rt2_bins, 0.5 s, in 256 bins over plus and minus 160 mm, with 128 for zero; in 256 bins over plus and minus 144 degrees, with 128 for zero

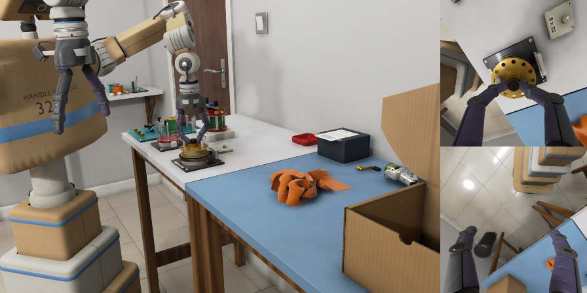R 335 -234 1083, 0 0 -100, 0 100 0, 126, tips 0 -74 146, 0 74 147. L 359 249 903, 0 -1 -100, 91 40 0, 15, tips 0 16 145, 0 -16 146. Base. Camera 822 -867 1236, -31 91 -29, 95 30 -5

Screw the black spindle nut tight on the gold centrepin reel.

0 128 128 128 128 128 128 0 128 128 128 128 128 128 128 128 128 128 128 99 254 128 128 128 128 128 128 128 128 128
